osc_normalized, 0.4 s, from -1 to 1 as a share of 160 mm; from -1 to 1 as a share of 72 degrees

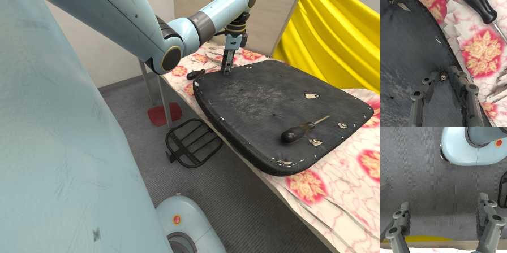R 217 -242 743, 0 0 -100, 0 100 0, 104. L 546 424 819, 1 0 -100, 68 73 1, 17. Camera 116 63 1104, 34 52 -78, 83 -55 0

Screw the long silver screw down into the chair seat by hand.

[0.000, 0.000, 0.000, 0.000, 0.000, 0.000, -1.00, -0.002, 0.001, 0.001, -0.004, 0.003, 0.708, 0.66]
